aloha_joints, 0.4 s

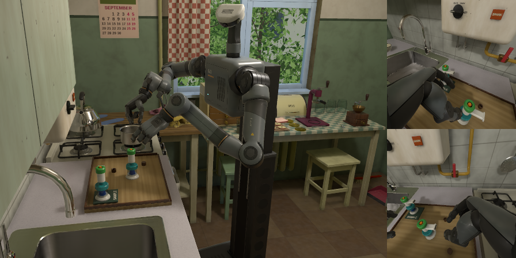R joints 24 77 -41 144 38 -59 115, 482 -112 231, 6 62 -78, 91 -35 -20, 7, tips 17 30 123, 25 62 125, 6 44 74, -13 40 67. L joints 12 33 -36 135 5 -85 101, 511 73 216, 25 -57 -78, -84 -53 12, 31, tips 17 -14 124, 26 -78 125, 6 -44 74, -13 -41 66. Torso joints 808. Camera 864 1374 726, -39 -86 -33, -91 41 2
[0.218, 0.568, -0.635, 2.350, 0.094, -1.485, 1.756, 0.32, 0.017, -0.014, 0.124, 0.026, -0.078, 0.125, 0.006, -0.044, 0.074, -0.013, -0.041, 0.066, 0.424, 1.348, -0.719, 2.515, 0.665, -1.035, 2.001, 0.07, 0.017, 0.030, 0.123, 0.025, 0.062, 0.125, 0.006, 0.044, 0.074, -0.013, 0.040, 0.067, 0.808]

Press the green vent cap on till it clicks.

[0.331, 0.499, -0.712, 2.260, 0.058, -1.631, 1.791, 0.07, 0.017, -0.030, 0.124, 0.025, -0.059, 0.125, 0.006, -0.043, 0.075, -0.013, -0.041, 0.066, 0.423, 1.349, -0.718, 2.514, 0.665, -1.033, 2.000, 0.07, 0.017, 0.030, 0.123, 0.025, 0.062, 0.125, 0.006, 0.044, 0.074, -0.013, 0.040, 0.066, 0.808]
